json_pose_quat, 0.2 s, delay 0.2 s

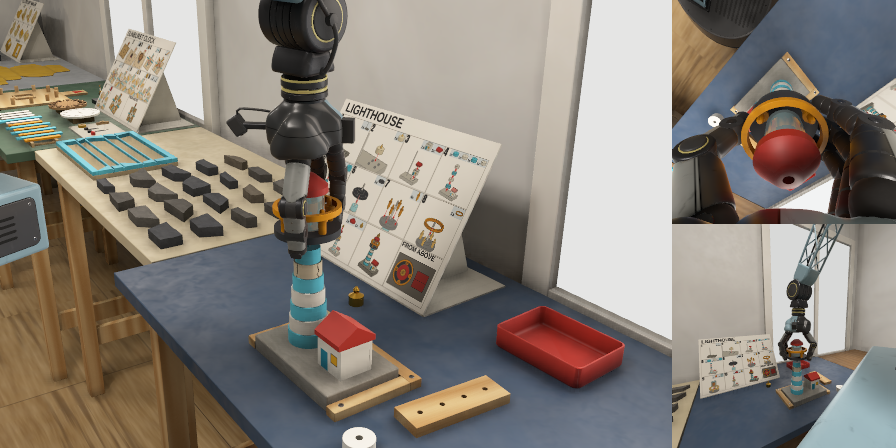R 464 -274 206, 3 2 -100, 91 40 4, 86, tips 0 -56 176, 30 44 178, 0 54 178, -30 45 178. Camera -281 -840 576, 76 53 -37, 57 -82 0
{"arm": {"position": [0.464, -0.274, 0.206], "rotation": [0.009, 0.546, 0.837, 0.018], "gripper": 0.086, "thumb": [0.000, -0.056, 0.176], "index": [0.030, 0.044, 0.178], "middle": [0.000, 0.054, 0.178], "ring": [-0.030, 0.045, 0.178]}}

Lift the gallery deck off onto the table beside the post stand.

{"arm": {"position": [0.464, -0.274, 0.244], "gripper": 0.071, "thumb": [0.000, -0.039, 0.174], "index": [0.030, 0.038, 0.177], "middle": [0.000, 0.039, 0.177], "ring": [-0.030, 0.039, 0.178]}}
